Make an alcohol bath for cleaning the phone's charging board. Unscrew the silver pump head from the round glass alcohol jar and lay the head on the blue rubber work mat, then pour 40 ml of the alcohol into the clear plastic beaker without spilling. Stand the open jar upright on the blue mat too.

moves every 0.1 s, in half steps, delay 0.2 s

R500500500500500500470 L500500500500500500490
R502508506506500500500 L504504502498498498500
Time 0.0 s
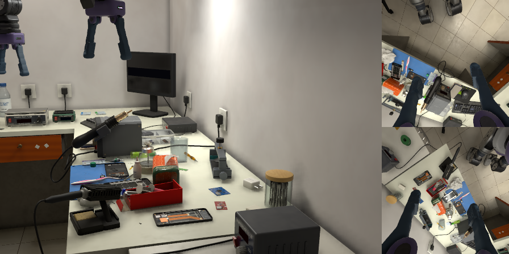C512 R451514491500600500414500551100e410470423 L357532576500600500414500551100e280489596

R506518518516500500500 L512510506494496494500
R512538534532500500500 L524520512484490488500
R519560552548500499500 L536528520476482482500
R521574568554498499500e532594462 L546534525466476478500
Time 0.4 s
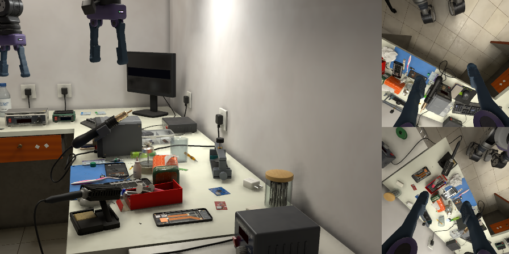C512 R452518495500599513414494550070e412476419 L360534577505600494412507547090e280492597

R519580578554498503500e528588474 L552536529460470474500
R517580582550498507500 L554534533456466472500
R515578582542496510500 L552532533454466475500
R515574580530496512500 L550530529452466477500
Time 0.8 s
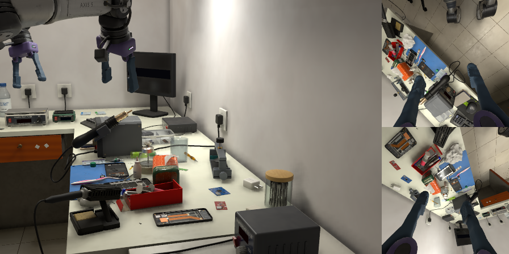C512 R456535511497586551414472542070e419496413 L371542584526591469408534521090e277506602

R515572582518496514500 L550530527452464479500
R515568580506494514500 L546528527450464483500
R515560572496494514500 L544528526450466485500e496562500
R517556572486494512500 L544528522450466485500e494564496
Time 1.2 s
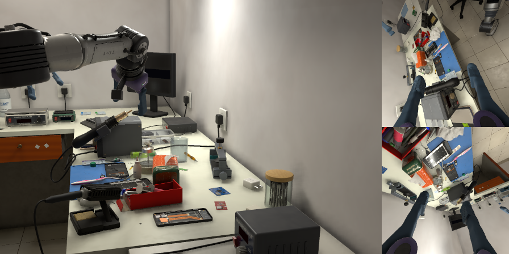C512 R459551529486577563416458533070e430518424 L381548590550570449414547480090e276523604

R517554578476494510500 L542528518448464487500
R515554586466494508500 L540530516446466487500
R517554590458494502500 L540532514446468487500
R517554592454494495500 L540534506444468487500
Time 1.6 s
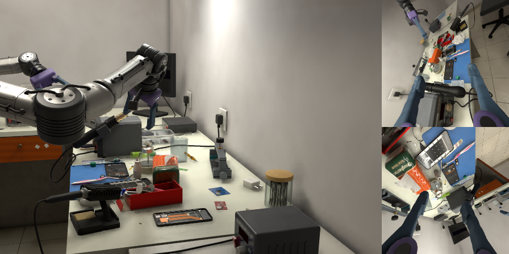C512 R463564546476584549418456536070e436541454 L391555594571541442429539441090e276538602

R515554592454496487500 L538538498442470487500
R511552590456498476500 L534540488446476487500
R507550584460498468500 L530536478454482487500
R505540566470498468500 L524526476466488488500e515564452
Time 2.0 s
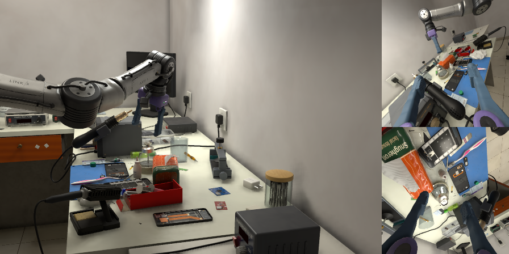C512 R466576567482597516414476545070e432537492 L399563594585509448447514416090e277556595

R504528544482500474500 L518516478478494492500
R504518524492502484500 L514508484490498496500
hold
R504502500500500498500
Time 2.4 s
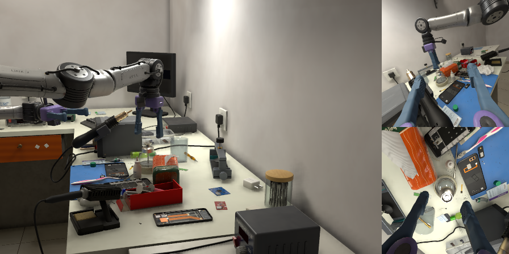C512 R466582578499600500411499546070e422532511 L404567589588495453453500412090e280566587

hold
hold
hold
R498510500
R496520500
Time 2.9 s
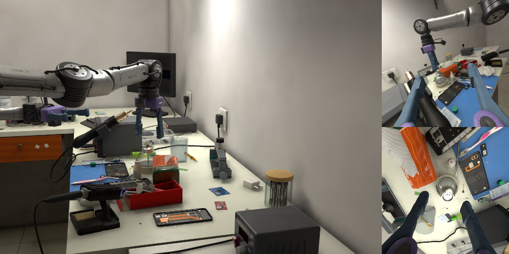C512 R466582578500600500411500546070e422532511 L404567589588495453453501412090e281566587

R494534500
R496542500
R498544500
R498538500
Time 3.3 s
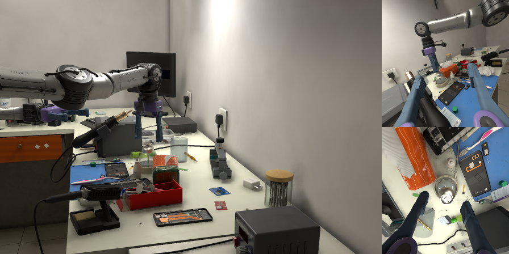C512 R465588578500600500411500546070e422535511 L404567589588495453453501412090e281566587

R498528500
R500516500
R500506500
R500502500
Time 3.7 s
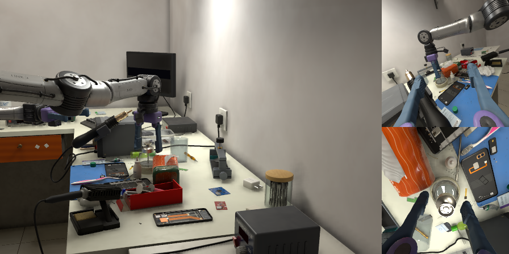C512 R465595578500600500411500546070e421538511 L404567589588495453453501412090e281566587

hold
R500500500500500500460
R500500500500500498460
R500500500500500500460
R500500500500500500460
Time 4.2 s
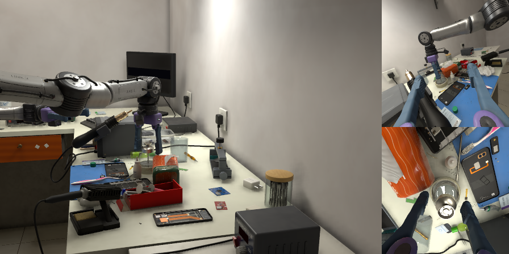C512 R465596578500600500411500546070e421538511 L404567589588495453453501412090e281566587

R500498500500500500460
R502500500500500500490
R500498500500500500490
R500500500500500500490
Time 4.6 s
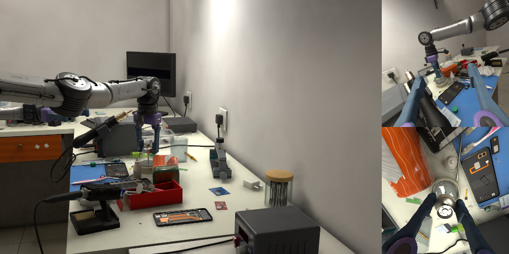C512 R465596578500600500411500546040e421538511 L404567589588495453453501412090e281566587

R500500500
hold
hold
hold
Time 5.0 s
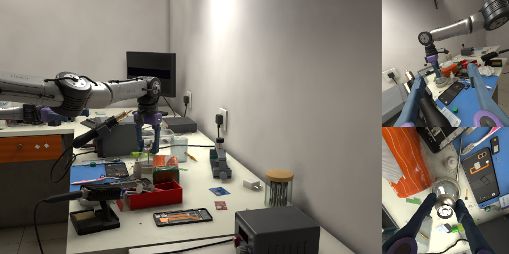C512 R465596578500600500411500547040e421538511 L404567589588495453453501412090e281566587

hold
R500490500
R500476500
R500454500
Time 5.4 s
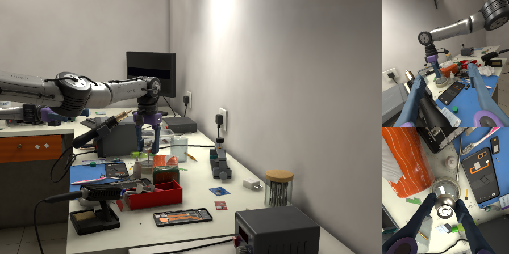C512 R465596578500600500411500546040e421538511 L404567589588495453453501412090e281566587

R498436502500504500500
R486428508500520500500e510468496
R472432512500538500500
R456440518500552500500
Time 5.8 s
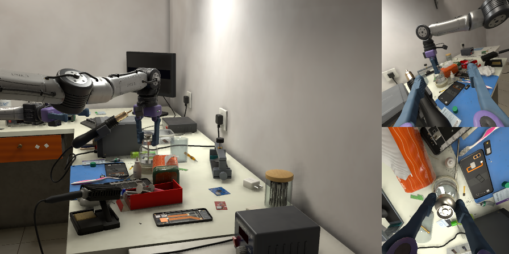C512 R465585578500600500413500549040e423533510 L404567589588495453453501412090e281566587

R442448523500562500500
R436454519500566500500
R436458513500566502500
R438460507500566502500
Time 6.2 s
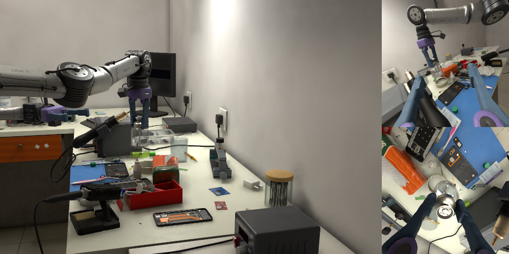C512 R454572582501600500441500580040e423532509 L404567589588495453453501412090e281566587

R436462501500568502500
R436462495500568500500e508498488
R434460489500566500500e518476480
R432458485500564502500e518470480
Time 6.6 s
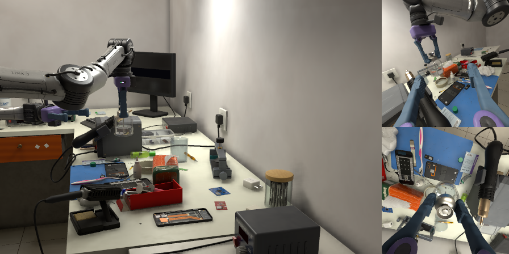C512 R440564583500600500487500599040e424533508 L404567589588495453453501412090e281566587

R432460483500558502500e516466484
R442470487500540502500e512468488
R458478492498524502500e506472492
R478488498498512502500e500482502
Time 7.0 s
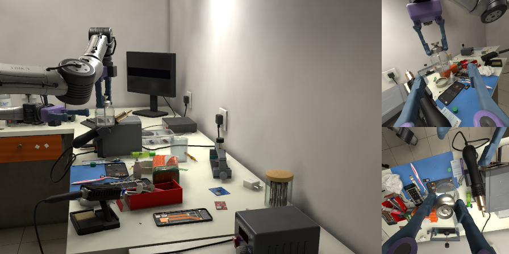C512 R425555580501600500531499595040e427527505 L404567589588495453453501412090e281566587

Re500492500
hold
hold
hold
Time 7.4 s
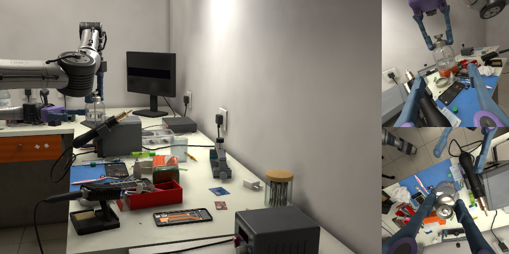C512 R421553580500600499539500592040e428524505 L404567589588495453453501412090e281566587

hold
L510498494
L522498488
L540498478
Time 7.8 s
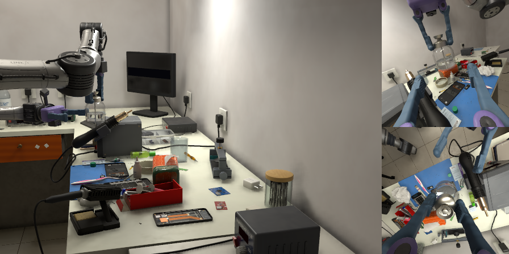C512 R421553580500600500539500592040e428524505 L404567589588495453453501412090e281566586

L552498473
L556498469
L554500471
L548498473500500500500
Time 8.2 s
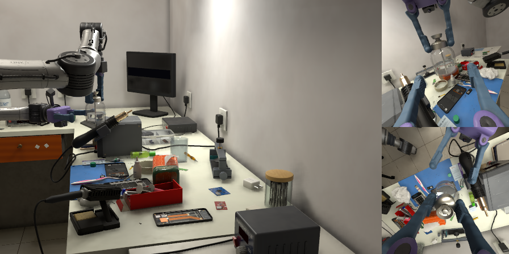C512 R421553580500600500539500592040e428524505 L413567584588495453452501412090e292562581

L540498478
L528500486
L518498492
L508500496
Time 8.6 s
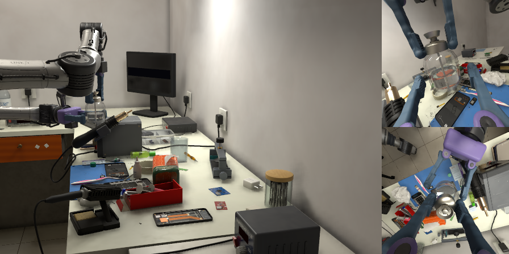C512 R421553580500600500539500592040e428524505 L423566579588495452452500412090e302557574

hold
hold
L500500500500500500460
L500500500500500500460
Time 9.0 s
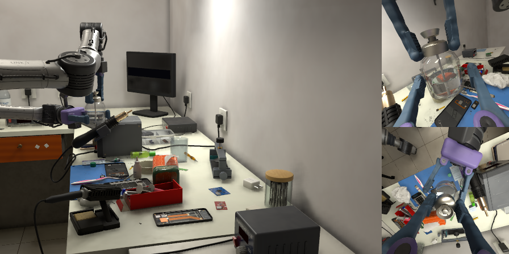C512 R421553580500600500539500592040e428524505 L425566578588495452452501412090e303556573

L500500500500500500460
L498500500500500500460
L498500500500500500490
L500500500500500500490
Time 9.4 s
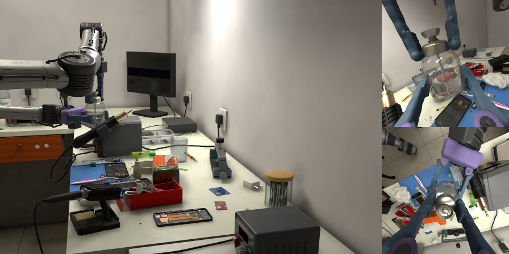C512 R421553580500600499539501592040e428524505 L425566578588495452452500412064e303556573

L500500500500500500490
hold
hold
hold
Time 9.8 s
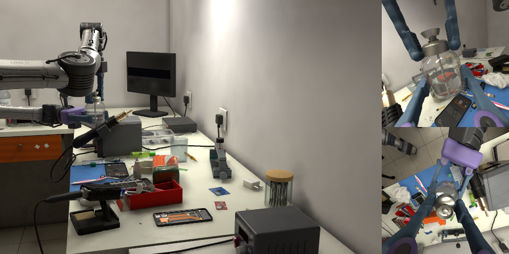C512 R421553580500600499539501592040e428524505 L425566578588495452452500412063e304556573

hold
R500498500502486500500e504492494
R500498500502468500500e506482492
R500498500500440500500e506468490 Le502498498
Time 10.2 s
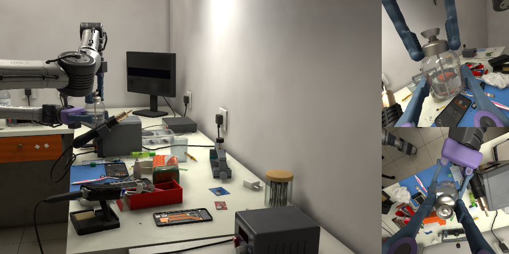C512 R421553580500600499538501593040e428523504 L425566578588495453453501412063e303557573

R498498500500416500500
R500496498500402500500
R500498498502396500500e502496498
R500496500502396500500
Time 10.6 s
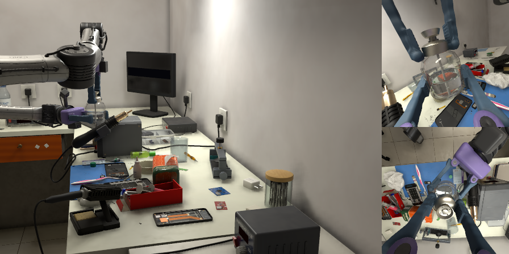C512 R421553580500600500489500599040e429520503 L425567578588495453453500412063e303557573

R500496500500398500500
R500498500500398500500e500494500
R500498500500396500500 Le500496502
R500496500500396500500
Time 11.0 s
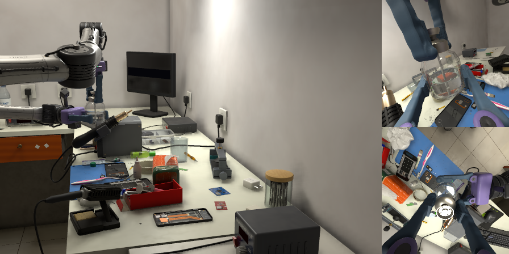C512 R421553580500600500422500562040e429519503 L425566578588495453453500412063e303557573

R500496500500396500500
R500498500500396500500
R502498500500396500500
R500498500500396500500e500490502
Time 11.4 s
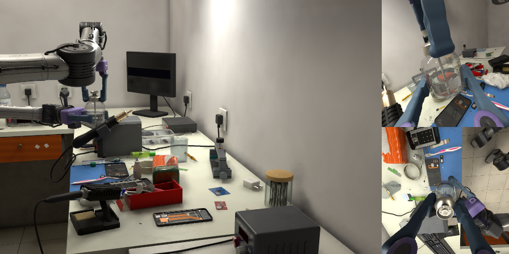C512 R421553580500600500401500488040e429518502 L425566578588495453453500412063e303556574

R500498500498398500500
R500496500498398500500
R500498500500396500500
R500498500500396500500
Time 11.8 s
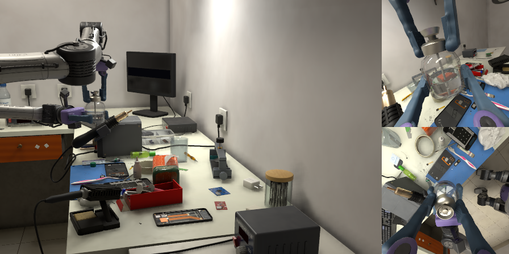C512 R421553580500600500438500422040e429517502 L425566578588495453453500412063e303556573

R500496500498396500500e498494502
R500496500498396500500
R500498500498396500500
R500498500498396500500
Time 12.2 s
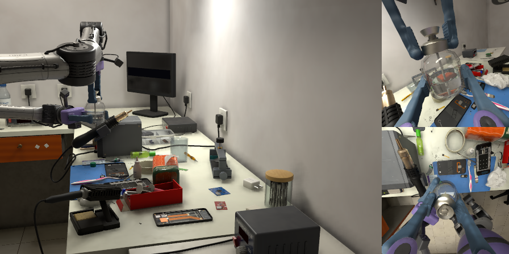C512 R421553580500600501512501401040e429517502 L425566578588494453453500412063e303556573

R500496500498398500500e498490502
R500492500498402498500
R500490500500410498500
R500490500500432500500
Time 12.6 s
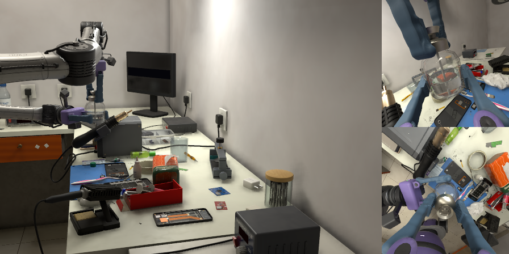C512 R421552580499600500578501438040e429516502 L425566578588494453453500412063e304556573

R500490500500456500500
R498496500500478498500
hold
hold
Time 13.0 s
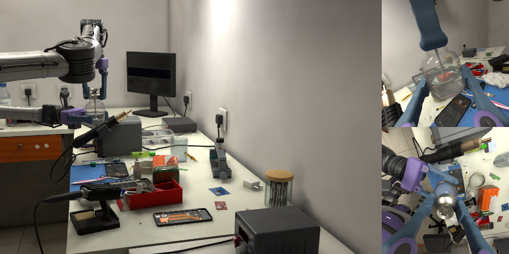C512 R421551580500600500598500478040e429516503 L425567578588495453452500412063e303556574

hold
R500486500
R500466500e496478504
R500432500e492448502
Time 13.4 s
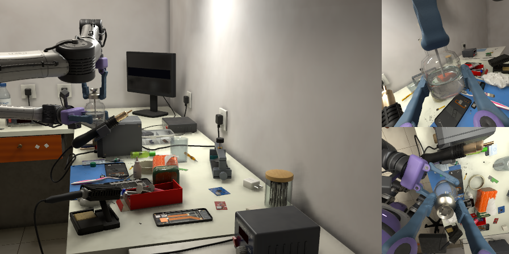C512 R421551580500600500598500480040e428515503 L425567578588495453452500412063e303556574

R496412496500504500500e488428502
R472428480502518496500e498440484
R448464465506534490500e512478470
R433512453510540484500
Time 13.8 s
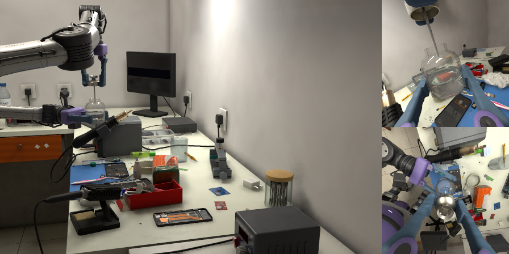C512 R420536579501600501597499476040e427503502 L425567578588495452452500412063e303556574

R427554449514538480500
R431582451520532476500
R444594459524528472500
R462604470532524468500
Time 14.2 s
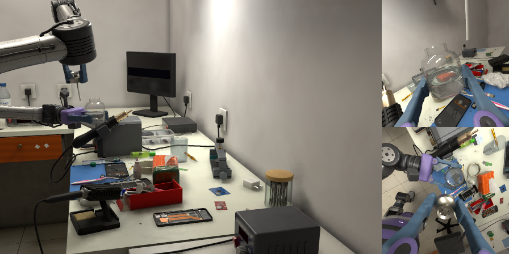C512 R405541569516598508586490450040e432507494 L425567578588495452452500412063e303556574

R478610484538518464500
R500608496544510464500
R516602510548504465500e504554500
R530594522550500467500
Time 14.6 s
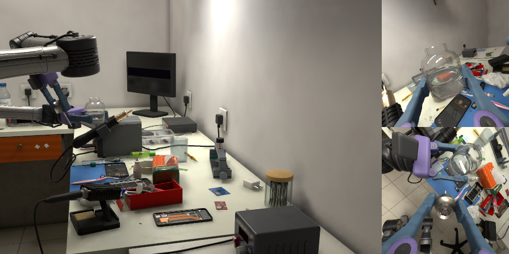C512 R398564564544586527573484434040e433517494 L425566578588495452452500412063e303556574

R540588530550496467500
R548588533552492467500
R552586533550490471500
R542582528542490476500
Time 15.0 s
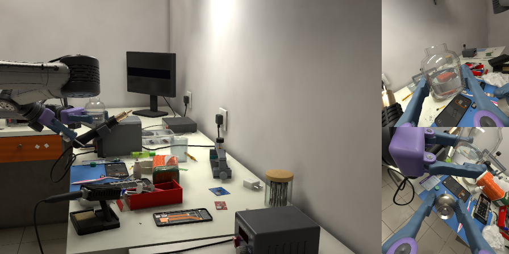C512 R405585569561557555570492429040e433531493 L425567578588495453453500412063e303556574

R528572520532490482500e482556506
R514556510518494490500
R506538504
R502522500
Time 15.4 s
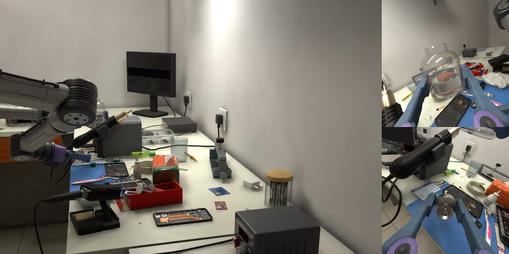C512 R413603574563529572575500434040e430543493 L425566578588495452452500412063e303556574

R502510502500500500516
hold
hold
hold
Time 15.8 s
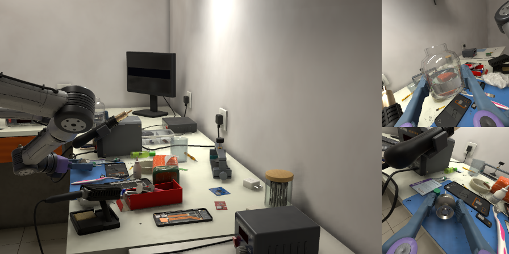C512 R413607574563528572575500434041e429545493 L425567578588495452452500412063e303556574

hold
hold
R500486498
R500470498498500500500
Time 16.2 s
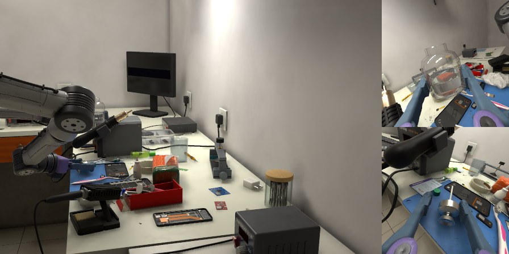C512 R413607574563528572575500434057e429545493 L425567578588495452452500412063e303556574

R496446492492498502500
R494422484486494506532
R494406470478488510500e533416450
R492400462472484512500
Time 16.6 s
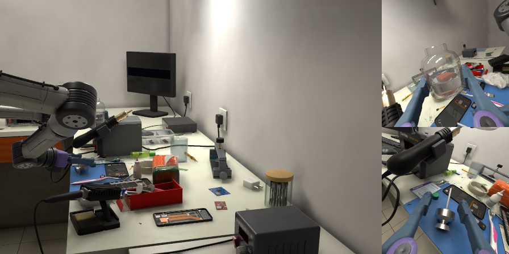C512 R413598573562532572576499435057e433537489 L425567578588495452452500412063e303556574

R498392472476482512500
R510386490486480512500
R522388514496480510500
R528404532502482508500
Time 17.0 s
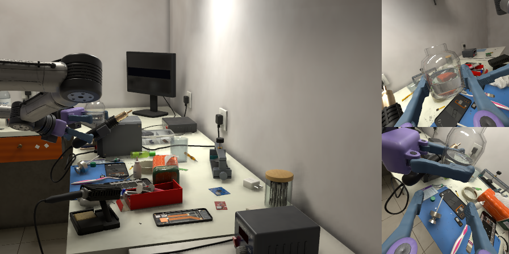C512 R412575567549549572584495446089e439518472 L425566578588495452452500412063e303556574

R533454550504490504500
R533504560504496502500e498494526
R527526554502498500500
R520524540
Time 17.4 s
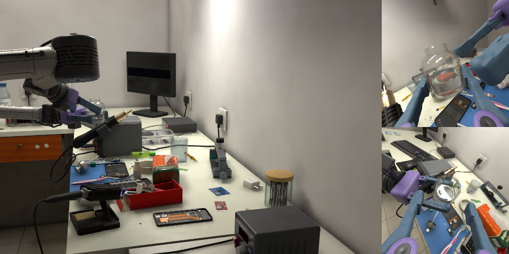C512 R418560574539551577589500455089e439513468 L425566578588495453452500412063e303556574

R512518526
R508512516500500500460
R504504506500500500460
R500502500500500500460
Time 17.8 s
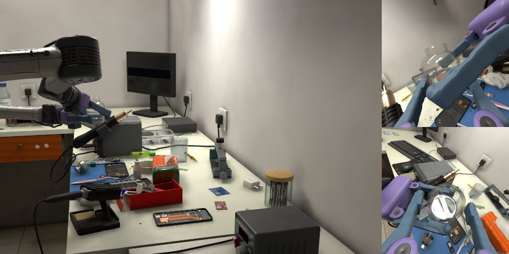C512 R422564583539550577589500455089e439514473 L425567578588495453452500412063e303556574

L500498498
R500500500500500500460
R502500500500500500490
R500500500500500500490
